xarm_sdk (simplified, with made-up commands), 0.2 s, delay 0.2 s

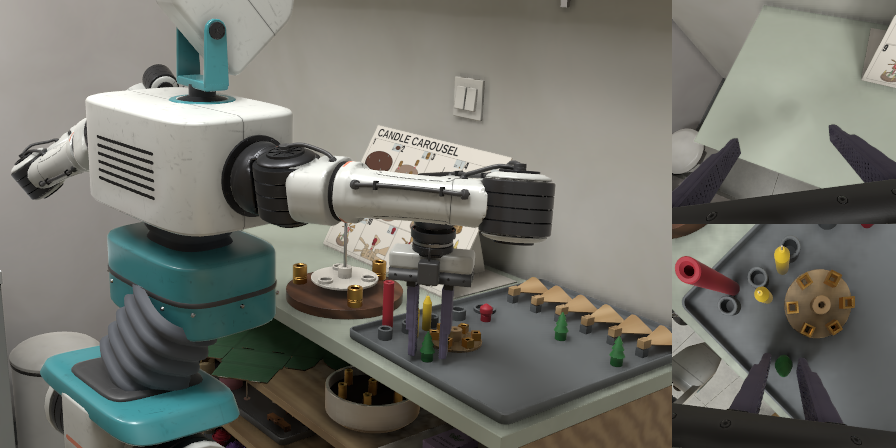R 315 -266 27, 0 0 -100, 57 -82 0, 38. L 371 474 159, 47 17 -87, 34 -94 0, 128. Base. Camera -683 -1168 618, 64 72 -28, 75 -66 2
right.set_servo_cartesian([315.3, -266.5, 27.0, 179.9, 0.0, 34.8])
right.set_gripper_position(251)
left.set_servo_cartesian([371.0, 474.4, 158.6, 179.9, -30.0, 20.0])
left.set_gripper_position(850)
base.move(0.0, 0.0, 0.0)

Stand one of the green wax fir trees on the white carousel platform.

right.set_servo_cartesian([315.1, -266.4, 27.3, 179.9, -0.1, 34.8])
right.set_gripper_position(212)
base.move(-0.1, 0.0, 0.0)
